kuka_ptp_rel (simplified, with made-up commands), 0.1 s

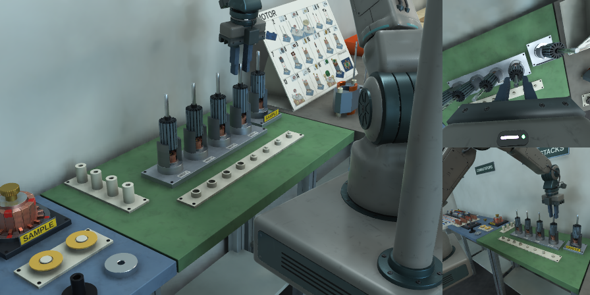R joints 37 42 31 84 -24 54 2, 639 -180 965, 11 -1 -99, -6 -100 0, 26. Torso joints 521. Camera -406 765 1407, 69 -58 -43, -65 -76 -1

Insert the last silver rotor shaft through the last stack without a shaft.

PTP_REL {A1 0.82, A2 -1.76, A3 0.52, A4 -0.26, A5 1.15, A6 2.47, A7 -0.99}
GRIP(66.3)
